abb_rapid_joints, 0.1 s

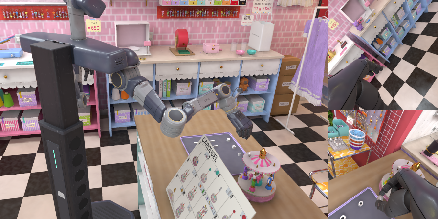R joints 97 69 -79 83 30 -85 95, 347 -684 173, 24 -8 -97, -31 -95 0, 2, tips 15 34 125, 16 59 126, 6 43 70, -10 40 62, -22 39 56. L joints 21 27 11 122 1 -112 -9, 410 368 218, 0 0 -100, -92 -39 1, 96, tips 15 12 123, 21 -106 124, 4 -106 125, -13 -107 122, -28 -104 102. Torso joints 616. Base. Camera -817 -964 858, 76 47 -44, 54 -84 3
T_ROB_R: MoveAbsJ [96.6,68.7,-79.1,82.9,30.0,-84.7,95.3], vmax, fine, tool0;
T_ROB_R: g_MoveTo 2.2;
T_ROB_R: Set_thumb [15.3,33.8,124.7];
T_ROB_R: Set_index [16.1,58.7,126.1];
T_ROB_R: Set_middle [5.9,43.4,70.0];
T_ROB_R: Set_ring [-10.0,40.4,61.9];
T_ROB_R: Set_little [-21.6,39.3,56.3];
T_ROB_L: MoveAbsJ [20.9,27.0,11.1,122.3,0.8,-112.4,-8.7], vmax, fine, tool0;
T_ROB_L: g_MoveTo 96.0;
T_ROB_L: Set_thumb [15.0,12.0,123.1];
T_ROB_L: Set_index [21.1,-105.7,124.2];
T_ROB_L: Set_middle [4.0,-106.2,125.3];
T_ROB_L: Set_ring [-12.6,-106.9,121.5];
T_ROB_L: Set_little [-28.2,-104.4,102.2];
Set_torso [616.0];
Set_base [0.0,0.0,0.0];

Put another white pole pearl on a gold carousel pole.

T_ROB_R: MoveAbsJ [97.8,71.8,-76.3,78.3,31.9,-85.5,94.0], vmax, fine, tool0;
T_ROB_R: g_MoveTo 0.1;
T_ROB_R: Set_thumb [15.4,38.4,123.6];
T_ROB_R: Set_index [16.7,54.4,124.9];
T_ROB_R: Set_middle [5.8,43.2,70.6];
T_ROB_R: Set_ring [-10.0,40.5,61.6];
T_ROB_R: Set_little [-21.2,39.3,56.8];
T_ROB_L: MoveAbsJ [20.9,27.0,11.1,122.3,0.7,-112.5,-8.7], vmax, fine, tool0;
Set_base [-0.1,-0.1,0.0];
